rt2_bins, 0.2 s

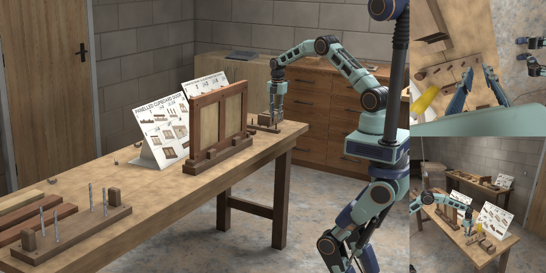R 625 -198 106, 0 -1 -100, -100 -1 0, 28. Base. Camera -662 2290 905, 55 -77 -32, -82 -58 0

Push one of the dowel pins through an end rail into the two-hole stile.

0 128 122 124 130 129 130 203 128 128 128
